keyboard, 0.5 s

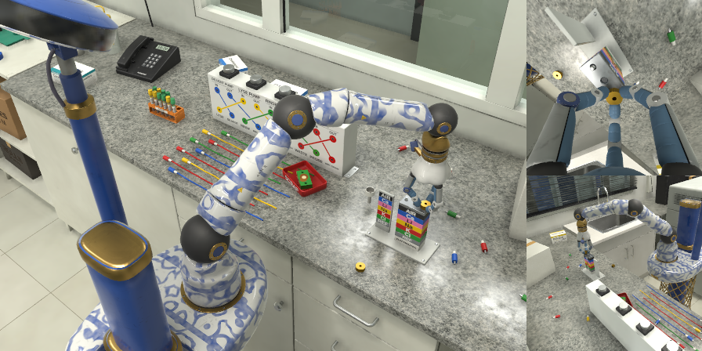R 358 980 1044, 1 100 0, 97 0 -25, 19, tips 0 -17 146, 15 8 146, -15 10 146. Base. Camera 2036, -3 64 77, 100 5 0

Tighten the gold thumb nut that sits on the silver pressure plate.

> a1 f1 w1 i1 e64 x15 middle 0 -2 1
